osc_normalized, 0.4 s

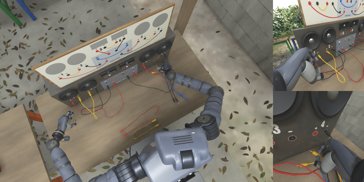R 596 -323 72, 32 25 -91, 68 -73 4, 0, tips 19 36 106, 18 56 109, 7 45 63, -10 43 56, -22 42 51. L 506 418 205, 15 -57 -81, -93 20 -31, 12, tips 17 -28 106, 17 -66 108, 7 -44 74, -10 -40 66, -21 -39 60. Base. Camera 171 118 1355, 25 -13 -96, -47 -88 0

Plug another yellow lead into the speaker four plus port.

[-0.028, -0.062, 0.193, 0.100, -0.018, -0.743, 1.00, 0.000, 0.000, 0.000, 0.000, 0.000, 0.000, 0.000, 0.000, 0.000, 0.000, 0.000, 0.000, 0.000, 0.000, 0.000, 0.000, 0.000, 0.000, 0.000, 0.000, 0.000, 0.76, 0.000, 0.000, 0.000, 0.000, 0.000, 0.000, 0.000, 0.000, 0.000, 0.000, 0.000, 0.000, 0.000, 0.000, 0.000, 0.000, 0.000, 0.000]
